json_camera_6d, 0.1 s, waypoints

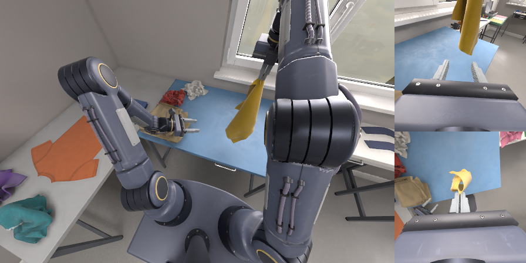R 237 -201 475, 8 42 90, 88 39 -26, 2. L -9 -31 710, 92 1 40, 23 81 -54, 54. Base. Camera 1556, 0 -56 -83
{"right": {"position": [0.237, -0.201, 0.475], "rotation": [0.466, -0.817, 0.340, 0.881, 0.392, -0.265], "gripper": 0.002}, "left": {"position": [-0.009, -0.031, 0.710], "rotation": [0.330, -0.588, -0.739, 0.226, 0.809, -0.543], "gripper": 0.054}, "base": [0.000, 0.000, 0.000]}

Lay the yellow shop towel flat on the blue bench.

{"right": {"position": [0.237, -0.201, 0.475], "rotation": [0.332, -0.866, 0.375, 0.941, 0.278, -0.191], "gripper": 0.001}, "left": {"position": [-0.003, -0.031, 0.717], "rotation": [0.330, -0.586, -0.740, 0.217, 0.810, -0.545], "gripper": 0.054}, "base": [0.000, -0.001, -0.001]}
